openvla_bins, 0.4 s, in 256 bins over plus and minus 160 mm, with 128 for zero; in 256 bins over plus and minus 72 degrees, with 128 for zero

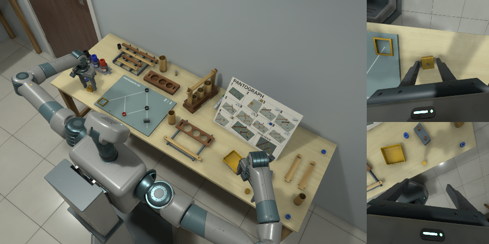R 285 291 1404, 0 55 83, 38 77 -51, 128. L -588 -220 1960, 0 55 83, -94 -28 19, 58. Base. Camera 1534, 0 -55 -83

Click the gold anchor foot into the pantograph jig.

128 128 128 128 128 128 255 128 128 128 128 128 128 0 128 128 128
